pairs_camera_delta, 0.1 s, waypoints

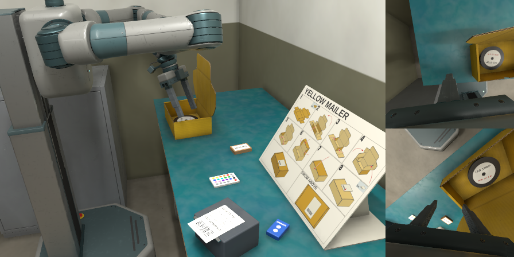R -23 -73 1269, 36 91 22, 54 -40 74, 80. L -106 -235 1569, 5 90 43, 25 41 -88, 0. Base. Camera 612, -5 -90 -44

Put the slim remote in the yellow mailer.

R: position x=+26 y=+47 z=-100 rotation rx=+8.2 ry=+35.6 rz=+22.9 grip=+1 | L: position x=+0 y=+0 z=+0 rotation rx=+0.4 ry=-0.5 rz=-0.3 | base forward=+0 left=+0 turn_left=+0.0
